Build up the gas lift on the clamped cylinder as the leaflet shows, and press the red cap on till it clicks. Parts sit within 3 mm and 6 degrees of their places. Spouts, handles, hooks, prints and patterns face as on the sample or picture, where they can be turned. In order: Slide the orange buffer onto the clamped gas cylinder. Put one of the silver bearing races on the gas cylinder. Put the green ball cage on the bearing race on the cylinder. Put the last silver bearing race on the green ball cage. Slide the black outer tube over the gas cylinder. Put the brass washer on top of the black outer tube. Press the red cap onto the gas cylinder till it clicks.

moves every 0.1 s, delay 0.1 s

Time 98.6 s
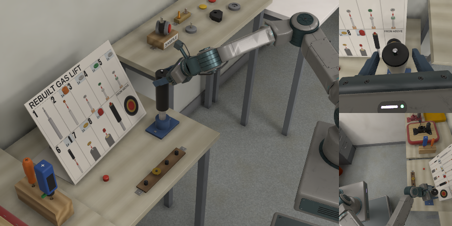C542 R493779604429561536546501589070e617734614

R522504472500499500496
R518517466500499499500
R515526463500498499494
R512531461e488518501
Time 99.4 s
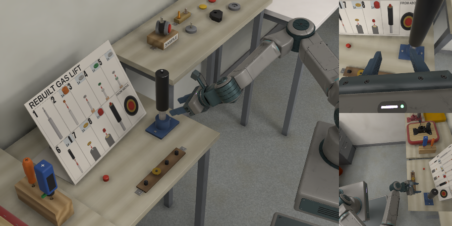C542 R506794576429562533543500590060e613741614

R492532462499498500500
R488532463
R485531464500499499495
R483530465500498499500e466526479
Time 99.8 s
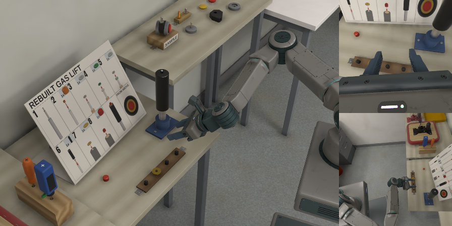C542 R503808559428562531541501591057e599751608

R482529467
R484525472500499500500
R486520476
R490513484500499500500
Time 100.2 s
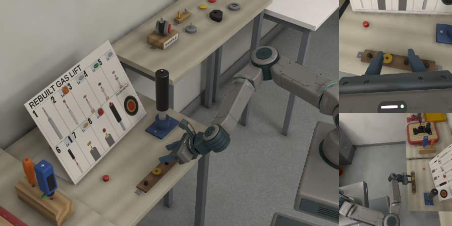C542 R496821545428563530539500592052e585761599

R494508491
hold
R500501499
hold
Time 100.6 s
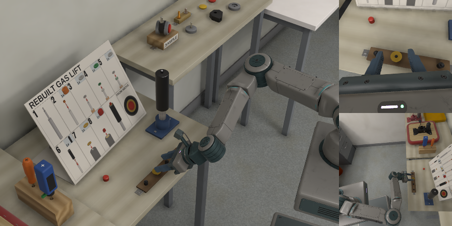C542 R493825540428563530538500592052e580764595

hold
R499503501
R497507501
R495512502
R493516502
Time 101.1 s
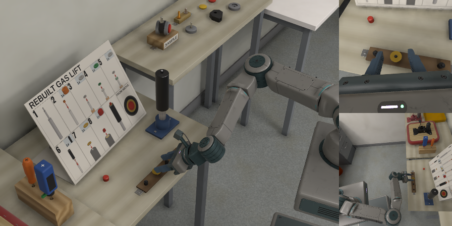C542 R492826540428563530538500592052e580765595

R493516503
R494513502
R496510502
R497507501
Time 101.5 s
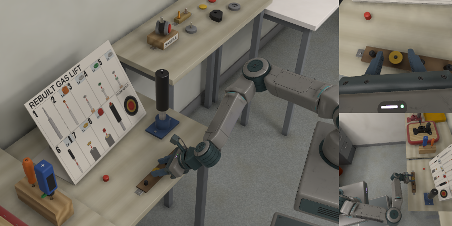C542 R489833541428563530538500592052e579769593

R498503501
hold
hold
R500500500500500500468
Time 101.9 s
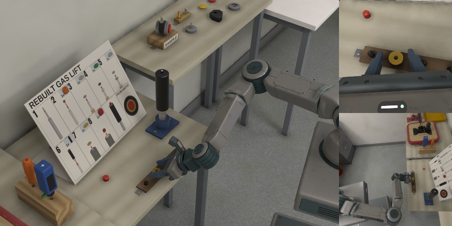C542 R488835542428563530538500592052e579770593

hold
hold
hold
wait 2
R501495500
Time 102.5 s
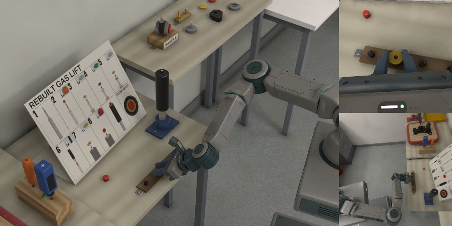C542 R488835542428563530538500592029e579770593

R501490501
R501482503e503492504
R501474506
R502469514
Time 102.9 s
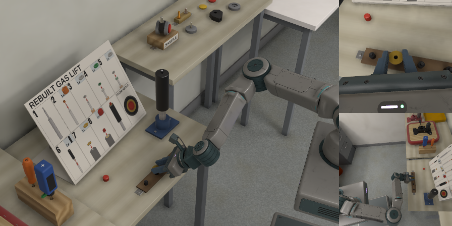C542 R489830542428563530538500592029e580767594

R504466522500501500500
R506463529500502500500
R506461531e522474519
R506460532500501500500
